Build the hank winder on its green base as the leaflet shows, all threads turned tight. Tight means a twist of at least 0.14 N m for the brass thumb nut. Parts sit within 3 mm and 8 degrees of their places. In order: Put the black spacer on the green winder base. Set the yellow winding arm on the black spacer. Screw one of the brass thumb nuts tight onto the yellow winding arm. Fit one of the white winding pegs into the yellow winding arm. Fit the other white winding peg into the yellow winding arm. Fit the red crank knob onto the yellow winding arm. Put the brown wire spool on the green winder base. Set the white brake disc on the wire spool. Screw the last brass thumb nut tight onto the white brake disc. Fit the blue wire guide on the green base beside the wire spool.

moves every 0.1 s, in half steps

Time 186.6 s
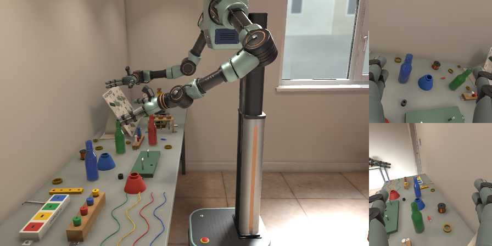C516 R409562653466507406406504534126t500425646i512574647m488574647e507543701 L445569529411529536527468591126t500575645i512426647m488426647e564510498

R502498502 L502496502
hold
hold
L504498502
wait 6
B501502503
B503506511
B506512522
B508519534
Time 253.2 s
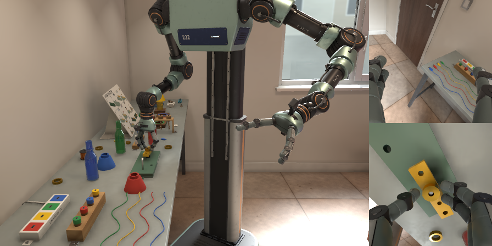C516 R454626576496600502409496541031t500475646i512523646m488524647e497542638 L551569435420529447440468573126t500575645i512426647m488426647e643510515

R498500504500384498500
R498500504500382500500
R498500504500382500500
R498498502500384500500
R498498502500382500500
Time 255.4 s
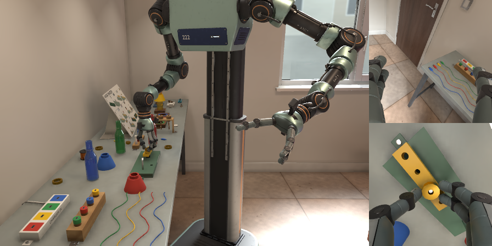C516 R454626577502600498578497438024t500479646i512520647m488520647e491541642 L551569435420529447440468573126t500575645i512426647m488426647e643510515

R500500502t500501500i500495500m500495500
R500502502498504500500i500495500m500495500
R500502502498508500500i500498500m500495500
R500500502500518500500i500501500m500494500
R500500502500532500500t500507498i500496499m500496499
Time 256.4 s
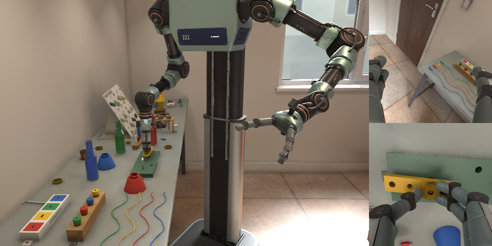C516 R454627577500600496497496400017t500481645i512516646m488514646e493541642 L551569435420529447440468573126t500575645i512426647m488426647e643510515

R504500500500606500500t500525488i500482492m500482492
R504500500500606500500
R502498498500604500500
R502498498500604500500
R502498498500600500500
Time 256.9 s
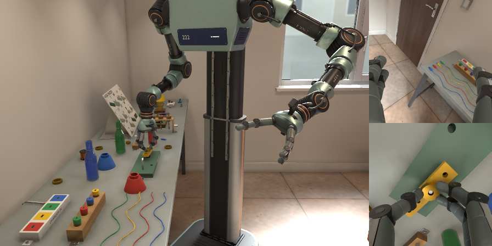C516 R454627577497600499416497446017t500481645i512515646m488514646e495541641 L551569435420529447440468573126t500575645i512426647m488426647e643510515

R502498496498584500500
R500498496498566500500
R500498496500558500500
R500498498500556500500
R500498498500556500500
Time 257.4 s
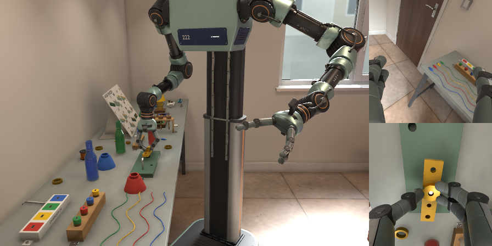C516 R454627577497600501400497503016t500482645i512515646m488515646e496541639 L551569435420529447440468573126t500575645i512426647m488426647e643510515

R500498498500554500500
R498498498500540500500t500523489m500480491
R498498500500526500500
R498498500500520500500
R500500502500494500500
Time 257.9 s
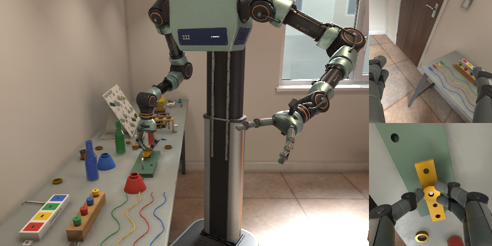C516 R454627576497600502405497530015t500482644i512514645m488516646e496542638 L551569435420529447440468573126t500575645i512426647m488426647e643510515

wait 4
Rt500514494i500490496m500487495
Rt500502499i500498499m500498499
Rt500499500i500501500m500501500
Rt500498500i500502500m500502500
R500498502t500497500i500503500m500503500
R498492502t500494500i500508500m500507500
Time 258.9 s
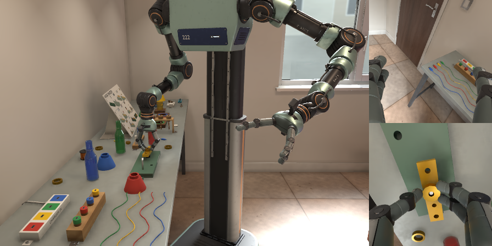C516 R454627576497600502403497525021t500479645i512517646m488519647e497542638 L551569435420529447440468573126t500575645i512426647m488426647e643510515

R498476500t500489500i500514500m500513499
R498456500498498500500t500492501m500511500
R492434498494480506500i500507501m500506500
R482418497488458512500
R472416493489444516500t500499500
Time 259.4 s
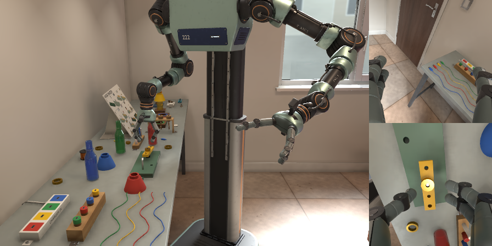C516 R452613576492600496401493510043t500470646i512530647m488530647e497538644 L551569434420529447440468573126t500575645i512426647m488426647e643510515

R466418489491434520500
R455428486495430520500
R447438482503428518500
R435452474509428518500
R427464471511430518500
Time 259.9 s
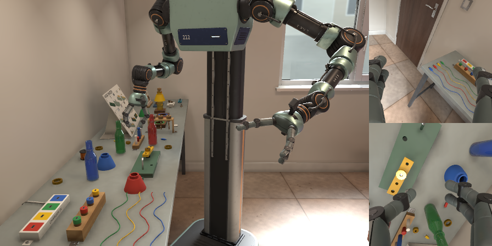C516 R440595571481597486418477448044t500469645i512530647m488530647e481536652 L551569435420529447440468573126t500575645i512426647m488426647e643510515

R425466471511436516500
R427462473509442516500
R447466480504464510500
R466472487500482506500
R484482495500492504500
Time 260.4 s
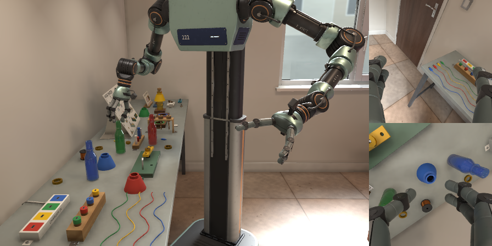C516 R423586564477596483450473418044t500469645i512530647m488530647e454533652 L551569435420529447440468573126t500575645i512426647m488426647e643510515

hold
hold
hold
hold
R498500502 B495499502
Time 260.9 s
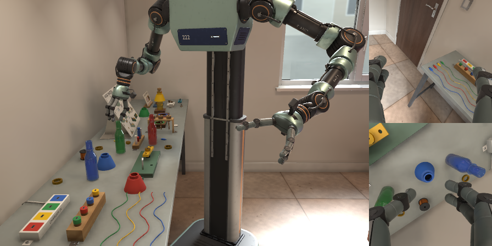C516 R423585564476596483451473417044t500469645i512530647m488530647e453533651 L551569435420529447440468573126t500575645i512426647m488426647e643510515

B488497506
B478494510
B469491514
B461489518
B454488521
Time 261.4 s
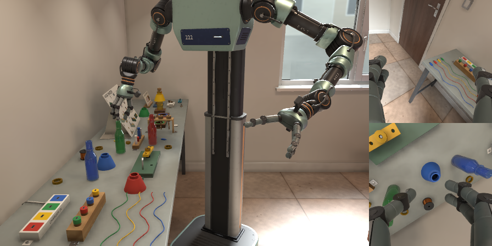C516 R427586570477596482454473416044t500469645i512530647m488530647e454532661 L559570445422529444437468571126t500575645i512426647m488426647e650510532

B448486524
B443484526
B438482529
B436481530
B434480531
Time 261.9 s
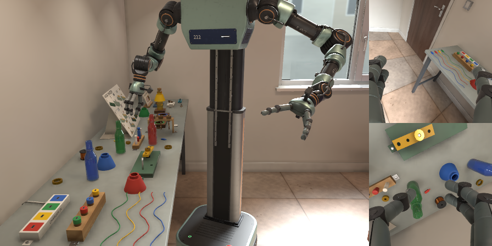C516 R439585592479596480463473411044t500469645i512530647m488530647e456532684 L584570482429529436430468564126t500575645i512426647m488426647e664510576

B434481531
B433481531
B435481530
B438482529
B442483528
